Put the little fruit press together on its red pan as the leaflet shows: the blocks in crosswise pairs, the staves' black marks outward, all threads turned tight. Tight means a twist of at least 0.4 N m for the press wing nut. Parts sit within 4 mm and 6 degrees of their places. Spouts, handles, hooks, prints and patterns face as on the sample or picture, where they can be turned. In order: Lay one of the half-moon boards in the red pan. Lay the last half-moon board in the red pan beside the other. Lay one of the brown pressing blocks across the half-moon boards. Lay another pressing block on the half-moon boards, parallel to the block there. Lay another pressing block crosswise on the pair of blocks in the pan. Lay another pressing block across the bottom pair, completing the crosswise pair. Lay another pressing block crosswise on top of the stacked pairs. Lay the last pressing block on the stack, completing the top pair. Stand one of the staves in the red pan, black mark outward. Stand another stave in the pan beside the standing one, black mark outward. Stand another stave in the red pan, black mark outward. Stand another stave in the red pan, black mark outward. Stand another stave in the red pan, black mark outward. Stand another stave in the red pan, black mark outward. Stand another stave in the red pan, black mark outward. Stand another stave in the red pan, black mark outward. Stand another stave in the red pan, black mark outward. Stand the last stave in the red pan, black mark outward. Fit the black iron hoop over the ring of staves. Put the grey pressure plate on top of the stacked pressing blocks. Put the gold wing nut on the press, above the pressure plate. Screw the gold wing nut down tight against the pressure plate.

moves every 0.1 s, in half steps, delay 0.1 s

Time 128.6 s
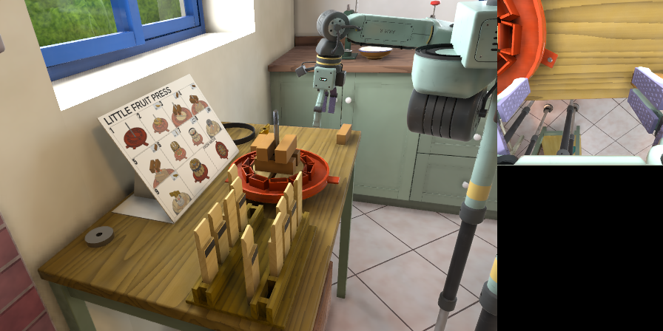C527 R549588492493600502540501591115e642544482

R566520588499502494500
R568520590500504492500
R566522588500504492500
R560526580500502494500
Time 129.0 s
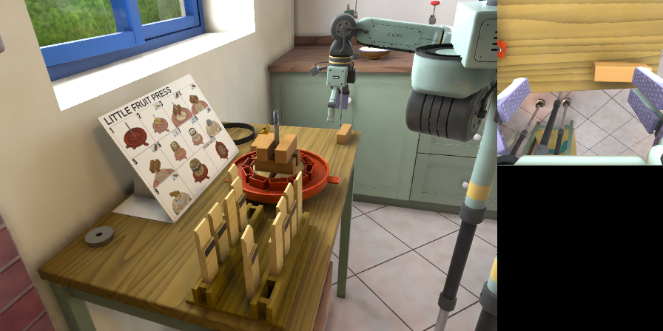C527 R563592511497600500542501591115e648547478

R548532566501502496500e507524496
R532532545501502496500e504520499
R516528523
R504516509
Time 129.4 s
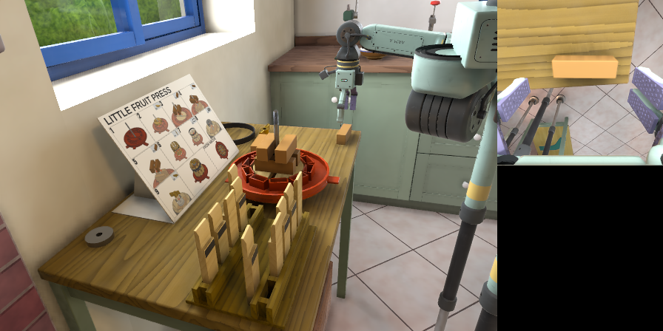C527 R570598521500600500543500590115e649551477

hold
hold
hold
R500516500
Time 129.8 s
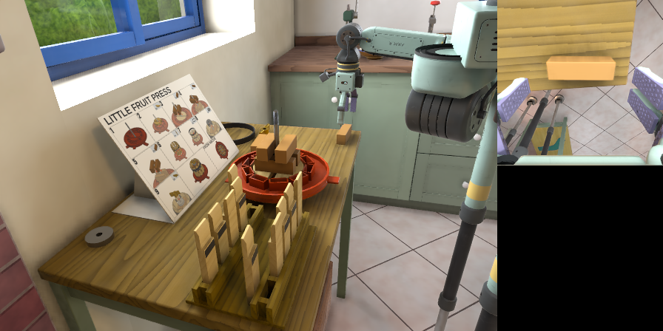C527 R571599521500600500543500590115e649551477

R500534502
R500548502
R500550500
R500544500
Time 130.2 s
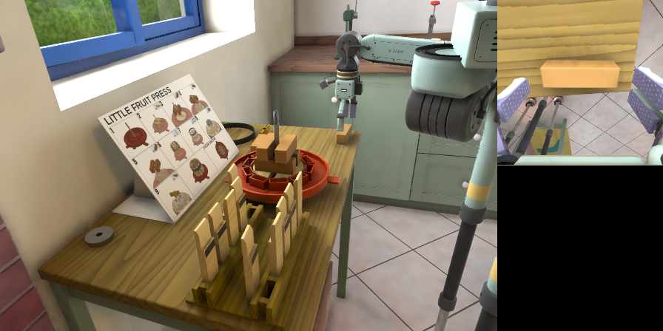C527 R571608521500600500543500590115e649556477

R500532500500502500460
R500518500500502500460
R500510500500500500460
R500502500500500500460
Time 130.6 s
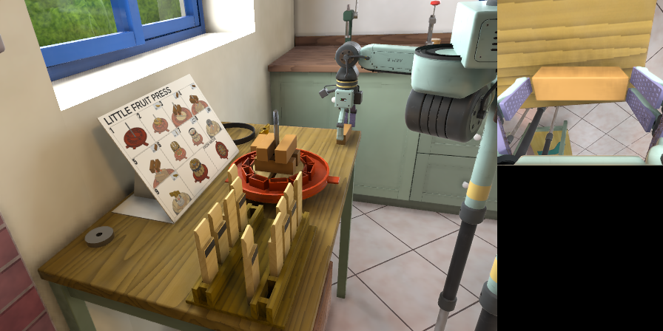C527 R571612521500600500544500590105e649558477

R500500500500500500460
R500500500500500500490
R500500500500500500490
R500500500500500500490
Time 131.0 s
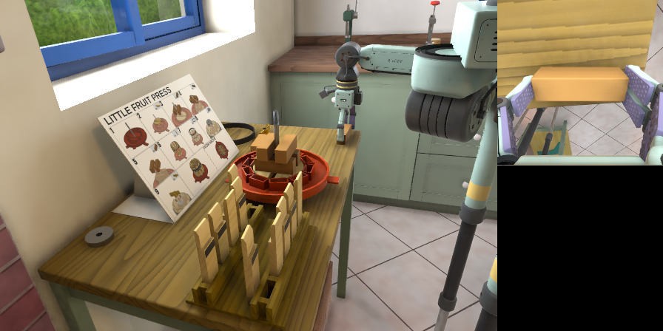C527 R571612521500600500544500590099e649558477

hold
hold
R498476499500504500500
R492452494500510500500
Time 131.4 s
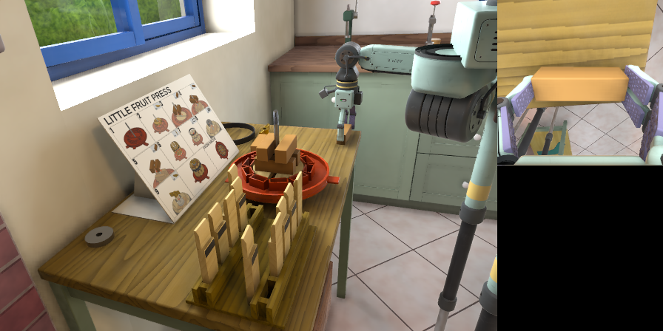C527 R571611521500600500545500590099e649557477

R480426476500520500500
R466416457500530500500
R452420442500536500500
R443430432498540500500e474432511
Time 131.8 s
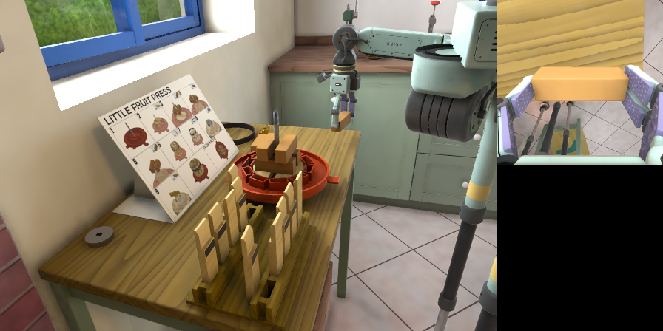C527 R564595513500600501561499579099e647548479

R438438425498540500500e469418508
R438444425498540500500e465422507
R437448423498540500500e459436510
R437450423498542500500e454448514
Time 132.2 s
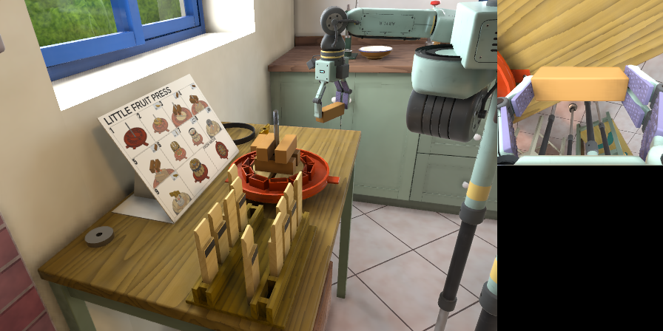C527 R551583498500600500581499558099e639532480

R435450422498540500500e449458519
R435448422500540500500e442452517
R435448422500540500500e438454516
R435450422498542500500e431470522
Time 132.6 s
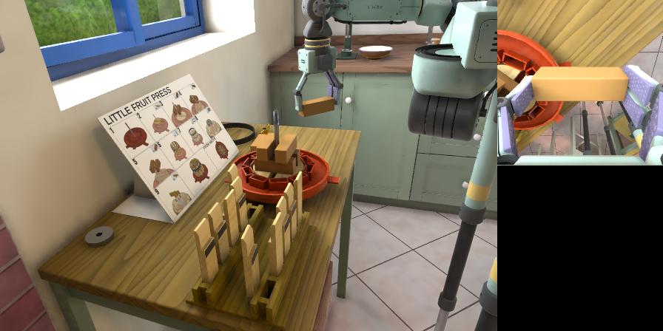C527 R538573482501600501595499532099e628522484

R434450420499542502500e420492533
R435450422498540500500e413494532
R437450423498540500500e406494528
R437450421498542500500e397494524
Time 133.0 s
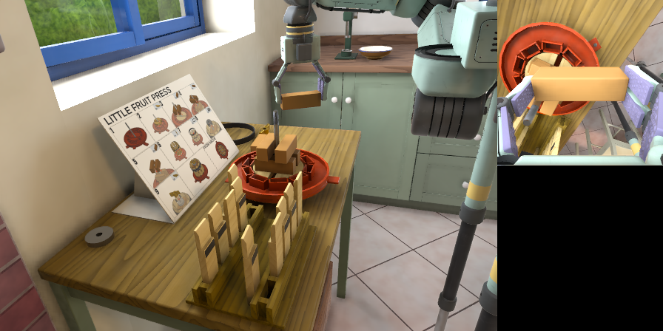C527 R525562465501600500600499503099e610519490

R438460425500540500500e399492516
R438472425500540500500e402484504
R444504434500538500500e426478494
R453536444499534502500
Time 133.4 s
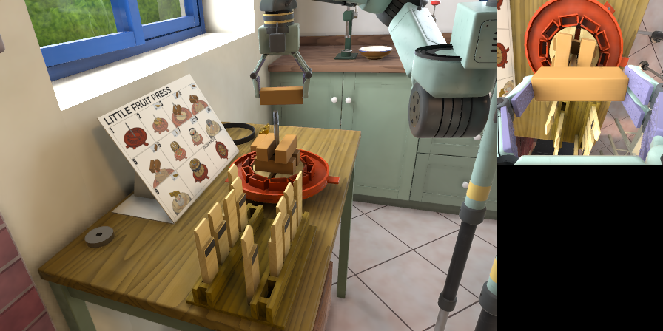C527 R512557450501600500597499475099e590516491

R473568468499522502500e470506504
R491582488500512502500e479550524
R500572500e488558528
R502546501
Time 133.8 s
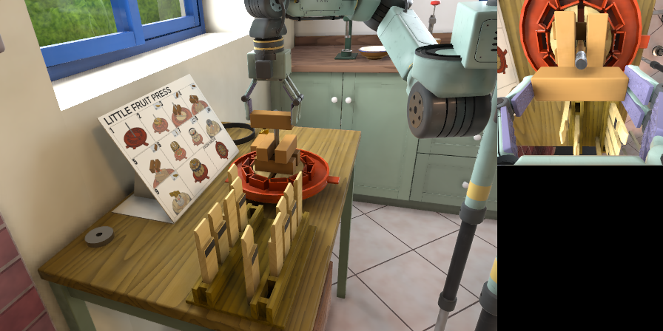C527 R509572446500600500593500464099e584522494

R502522500500500500500
hold
hold
hold
